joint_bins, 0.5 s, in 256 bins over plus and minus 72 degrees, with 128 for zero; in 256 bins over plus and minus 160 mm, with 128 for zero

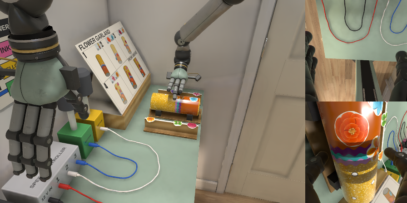R joints 48 53 -100 44 -44 61 -5, 417 -409 66, -1 76 -65, -1 65 76, 91, tips 0 -55 145, 23 99 132, 0 53 147, -23 101 131. L joints 101 30 -114 98 -70 7 -113, 537 159 307, 0 0 -100, 0 -100 0, 126, tips 0 76 145, 23 -74 147, 0 -74 147, -23 -74 147. Torso joints 945. Base. Camera 310 404 556, 21 -83 -52, -97 -25 0

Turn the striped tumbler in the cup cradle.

128 128 128 128 128 128 128 136 128 132 126 128 128 128 128 120 126 128 128 128 128 128 128 128 128 128 128 255 128 128 128 128 128 128 128 128 128 128 128 128 128 128 128 128
